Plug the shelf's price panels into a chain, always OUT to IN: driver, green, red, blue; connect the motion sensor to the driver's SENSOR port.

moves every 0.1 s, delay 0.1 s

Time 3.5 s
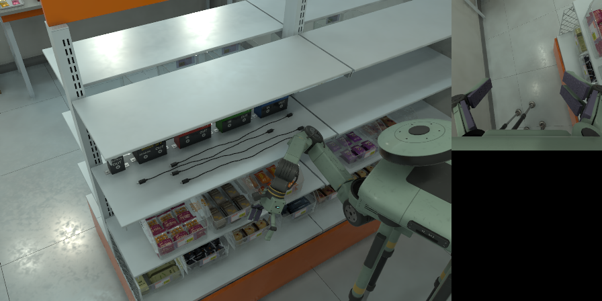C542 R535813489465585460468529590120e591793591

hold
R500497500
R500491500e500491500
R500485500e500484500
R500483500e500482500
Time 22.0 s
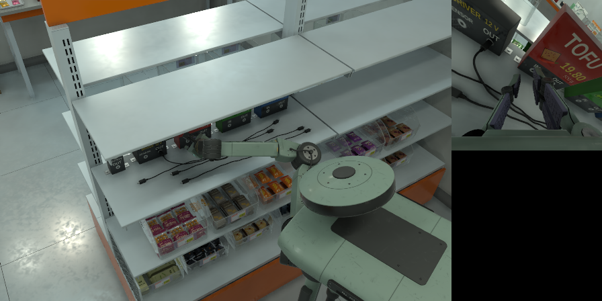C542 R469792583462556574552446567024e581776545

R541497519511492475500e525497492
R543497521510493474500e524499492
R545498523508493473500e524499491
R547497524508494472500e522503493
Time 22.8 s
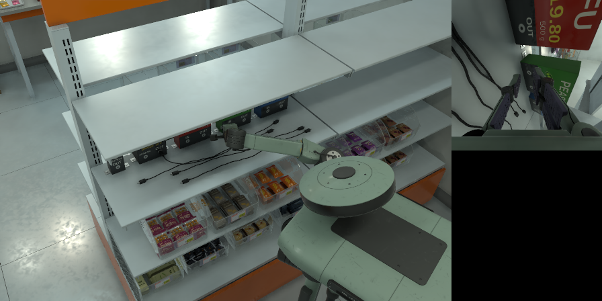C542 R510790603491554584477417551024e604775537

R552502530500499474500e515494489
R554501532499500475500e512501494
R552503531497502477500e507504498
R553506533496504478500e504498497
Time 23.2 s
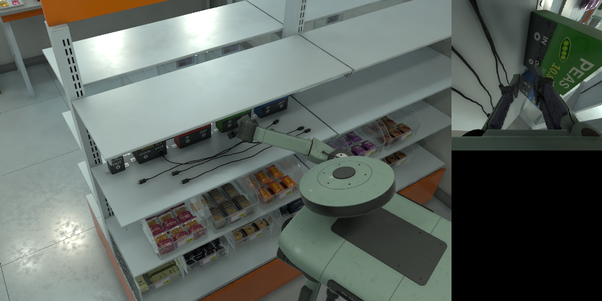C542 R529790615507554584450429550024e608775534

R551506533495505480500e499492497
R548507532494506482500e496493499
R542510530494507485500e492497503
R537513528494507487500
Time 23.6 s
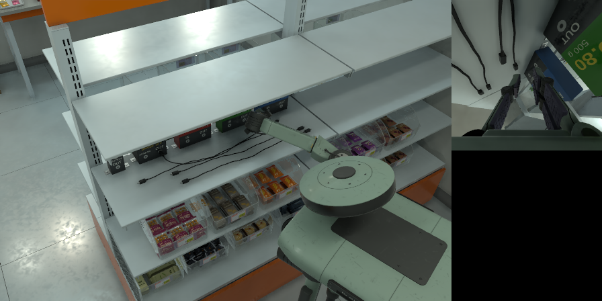C542 R551793629529555578436450559024e609774534

R525515521495506490500
R513514514497505494500
R504509508499503497500
R500503503
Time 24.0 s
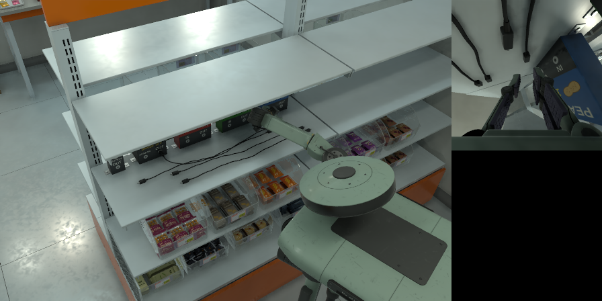C542 R563799638544555571435465568024e604774536

hold
R500500499500500500500
R499501500
R498506502
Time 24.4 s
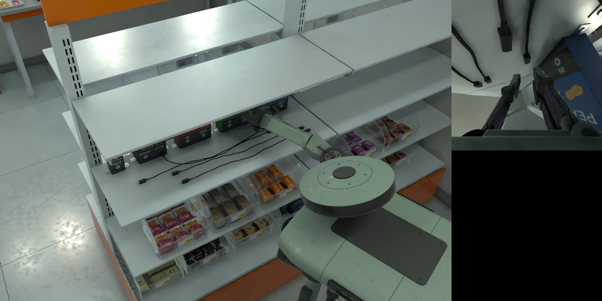C542 R563800639545555570436466568024e603774537

R497511503500501500500
R497513504
R497512503
R498510503
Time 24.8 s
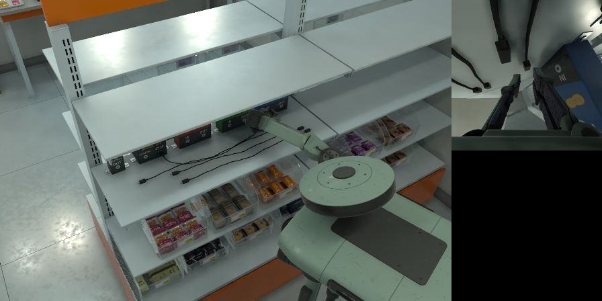C542 R562804640546555570436466569024e602776538

R498508502
R498507502
R498505501
R499503501
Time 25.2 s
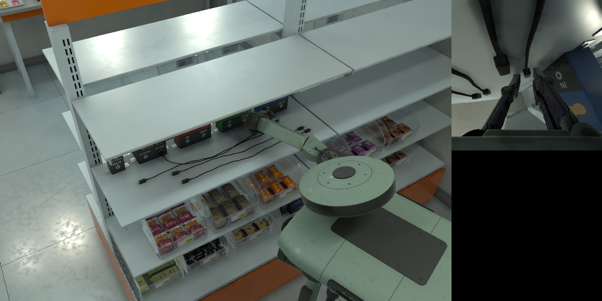C542 R561807641546555570436466569024e601778539

hold
hold
R500501500499500500476
hold
hold
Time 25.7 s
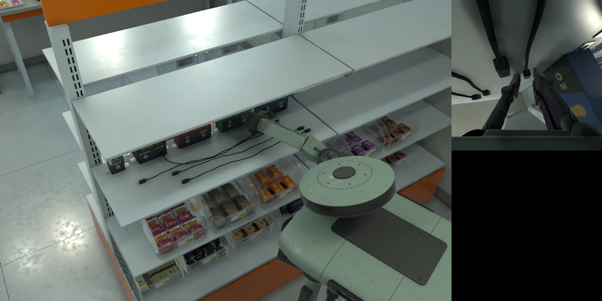C542 R561808641546555570436466569024e601778540

hold
hold
hold
hold
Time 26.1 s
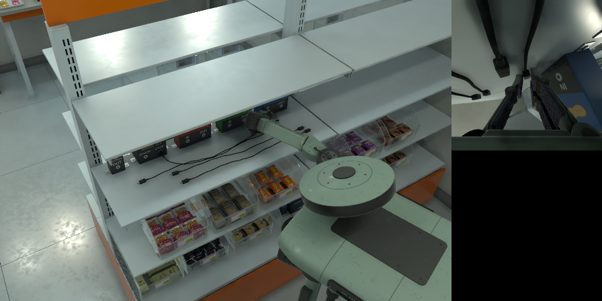C542 R561808641546555569436466569014e601778540

hold
R500499500
R501495499500500500500
R501489496500498500500
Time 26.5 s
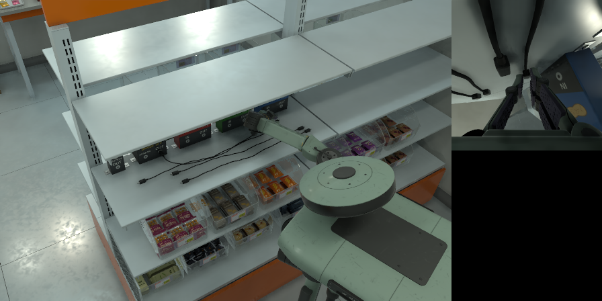C542 R561807641546555569436466569012e601778539

R501482491500494499500
R497479485500489499500e521497488
R491479479499484499500e527506487
R485482476499480499500e529505484
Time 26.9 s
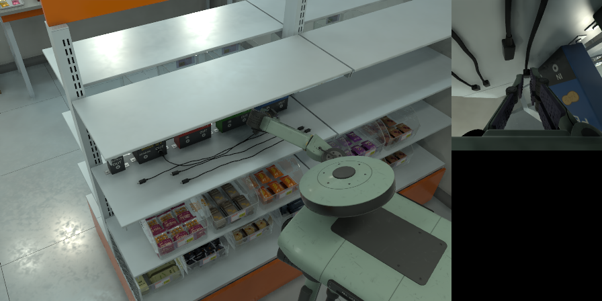C542 R560801637541555573430467563012e606775536

R480485474499476498500e528500481
R476489473498474498500e526500481
R473493473498474498500e524505483
R471496475499473498500e521509486
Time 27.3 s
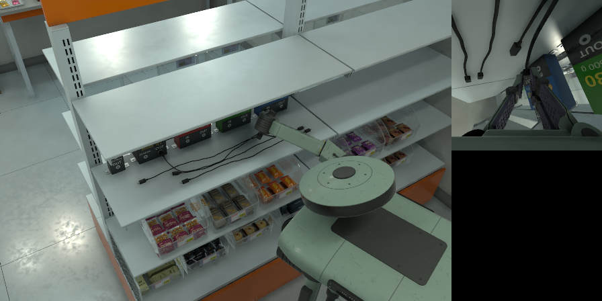C542 R553794626517555582413470538012e618777529

R471499478499474498500e518512489
R470501479499473497500
R469502481500473497500
R468504484500473498500
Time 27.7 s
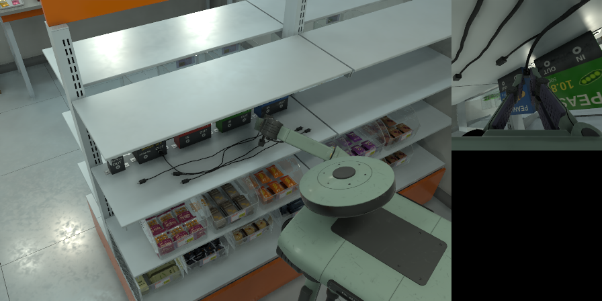C542 R541794616488557582403474503012e625781524

R466507487500473498500e505512500
R467509493500475498500e500511504
R470511499500478498500
R474512505500482499500
